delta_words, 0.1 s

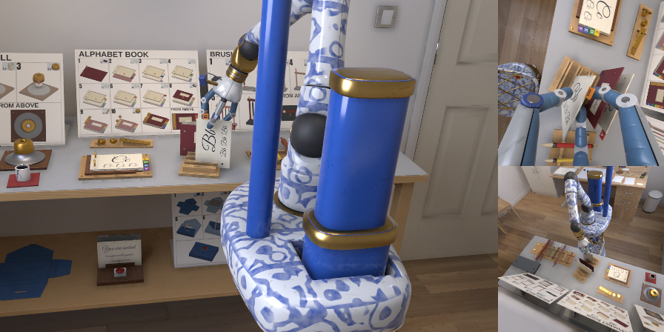R -76 522 1460, -41 91 4, 5 -2 100, 30, tips 0 -23 146, 19 11 146, -20 12 147. Base. Camera 1476, 3 41 91, 100 -6 0

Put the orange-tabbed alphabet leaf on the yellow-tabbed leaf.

R right 13 down 4 tipleft 13 open 1t500500500i500500500
